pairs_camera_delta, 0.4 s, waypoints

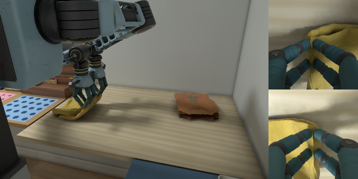R -182 14 980, 2 93 38, 95 10 -28, 0, tips 19 -8 131, 19 8 132, -19 8 131, -19 -9 131. L -219 58 873, 2 92 38, -95 -10 28, 1, tips 19 6 131, 19 -11 132, -19 -10 131, -19 6 131. Base. Camera 465, -2 -93 -38

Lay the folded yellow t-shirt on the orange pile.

R: position x=+9 y=-127 z=-45 rotation rx=+2.8 ry=+12.6 rz=+10.9 grip=+1 thumb thumb_x=+0 thumb_y=+31 thumb_z=-21 index index_x=+0 index_y=-44 index_z=-38 middle middle_x=+0 middle_y=-41 middle_z=-34 ring ring_x=+0 ring_y=+41 ring_z=-35 | L: position x=-20 y=-131 z=-32 rotation rx=+2.9 ry=+12.5 rz=+10.8 grip=-1 thumb thumb_x=+0 thumb_y=-31 thumb_z=-22 index index_x=+0 index_y=+45 index_z=-38 middle middle_x=+0 middle_y=+42 middle_z=-34 ring ring_x=+0 ring_y=-42 ring_z=-36 | base forward=+0 left=+0 turn_left=+0.0
